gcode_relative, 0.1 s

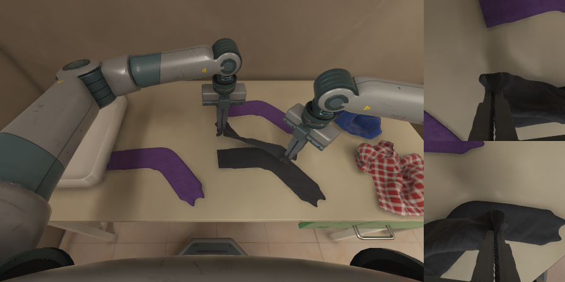R 439 -258 904, 0 0 -100, -80 -60 0, 3. L 560 -36 905, -1 0 -100, 4 -100 0, 4. Base. Head 0 55. Camera 128 -2 1422, 57 0 -82, 0 -100 0

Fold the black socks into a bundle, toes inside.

T1 G91 G1 X-7.2 Y-13.8 Z0.0 A-0.1 B-0.1 C0.4 S2.0
T2 G91 G1 X-8.1 Y-13.2 Z0.1 A0.0 B0.0 C0.2 S1.8
